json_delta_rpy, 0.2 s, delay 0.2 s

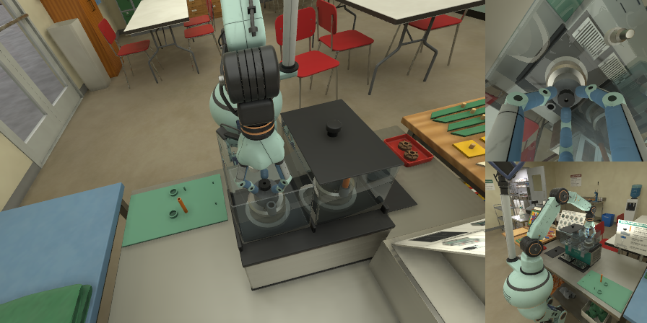R 538 -74 1008, 0 0 -100, -25 97 0, 35, tips 0 -25 146, 22 12 146, -22 13 147. Base. Camera 868 -132 1418, -71 5 -70, 21 97 -15

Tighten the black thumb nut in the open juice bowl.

{"arm": {"grip": 0.18, "thumb": {"thumb_x": 0.0, "thumb_y": 2.1, "thumb_z": 0.0}, "index": {"index_x": -2.1, "index_y": -1.0, "index_z": 0.0}, "middle": {"middle_x": 2.0, "middle_y": -1.1, "middle_z": 0.0}}}
